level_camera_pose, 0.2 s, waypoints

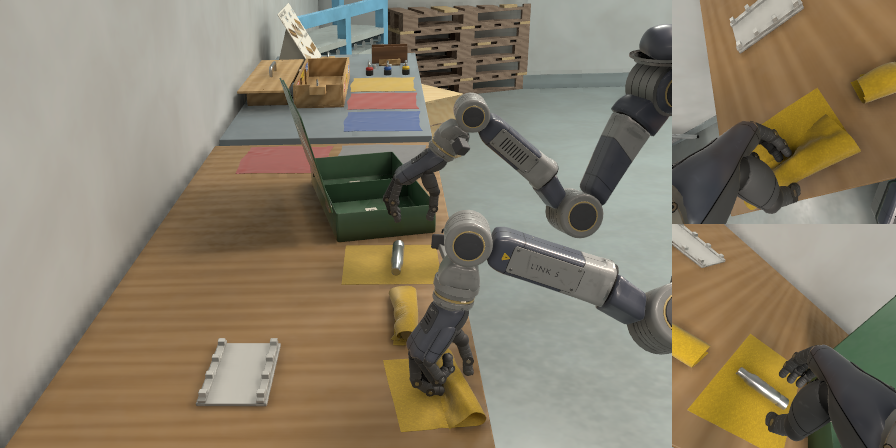R 137 590 1460, 1 100 0, -100 1 6, 50, tips 15 14 124, 21 79 126, 4 79 125, -12 80 122, -28 81 109. L 152 673 999, 42 90 7, 89 -43 16, 36, tips 15 -21 124, 24 -72 126, 6 -73 125, -10 -40 66, -22 -39 60. Base. Camera 1542, -1 38 92, 100 4 0
R534648615501600500400501506050t500500500i500500500m500500500r500500500l500500500 L538668500542590507589457516036t500500500i500500500m500500500r500500500l500500500 B500500500

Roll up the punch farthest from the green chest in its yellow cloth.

R534648615500600501400500506050l501500500 L539669500526597504596474512037i500499500m500499501l500500499
